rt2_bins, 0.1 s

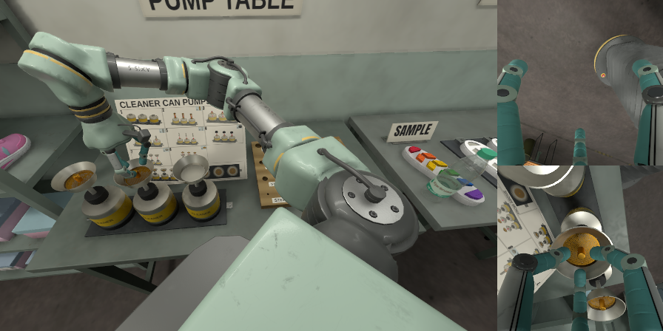R 507 -109 217, 0 0 -100, 7 100 0, 32, tips 0 -23 146, 21 12 146, -21 12 147. L 301 384 188, 0 0 -100, 33 -95 0, 142, tips 0 82 147, 71 -41 147, -71 -41 147. Base. Head -50 48. Camera 77 -58 567, 43 -52 -74, -77 -64 0

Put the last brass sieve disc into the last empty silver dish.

0 121 111 132 128 128 128 198 128 128 128 128 128 128 128 128 128 128 128 128 128 128 128 0 128 128 128 128 128 128 128 128 128 128 128 128 128 128
